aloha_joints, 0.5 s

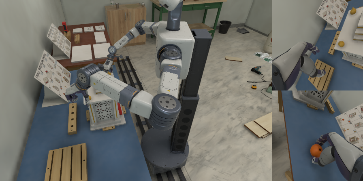R joints 68 59 -101 83 120 -35 -67, 527 -293 28, 1 -1 -100, 39 92 0, 43, tips 15 19 124, 24 76 125, 6 77 125, -10 42 56, -22 42 51. L joints 91 85 -81 113 88 -62 9, 499 381 328, 0 0 -100, -94 34 0, 67, tips 15 -6 124, 24 -88 126, 6 -88 125, -10 -40 66, -21 -39 60. Torso joints 766. Base. Camera 171 980 895, 7 -78 -63, -100 -8 -1
[1.590, 1.489, -1.414, 1.978, 1.539, -1.091, 0.161, 0.69, 0.015, -0.006, 0.124, 0.024, -0.088, 0.126, 0.006, -0.088, 0.125, -0.010, -0.040, 0.066, -0.021, -0.039, 0.060, 1.181, 1.026, -1.757, 1.454, 2.098, -0.616, -1.164, 0.45, 0.015, 0.019, 0.124, 0.024, 0.076, 0.125, 0.006, 0.077, 0.125, -0.010, 0.042, 0.056, -0.022, 0.042, 0.051, 0.766, 0.000, 0.000, 0.000]

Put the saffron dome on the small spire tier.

[1.590, 1.488, -1.415, 1.977, 1.539, -1.090, 0.161, 0.70, 0.015, -0.006, 0.124, 0.024, -0.088, 0.126, 0.006, -0.089, 0.125, -0.010, -0.040, 0.066, -0.021, -0.039, 0.060, 1.435, 1.095, -1.800, 1.690, 1.962, -0.735, -0.866, 0.29, 0.016, 0.038, 0.120, 0.023, 0.066, 0.123, 0.006, 0.068, 0.122, -0.011, 0.044, 0.055, -0.021, 0.042, 0.050, 0.766, 0.000, 0.000, 0.000]
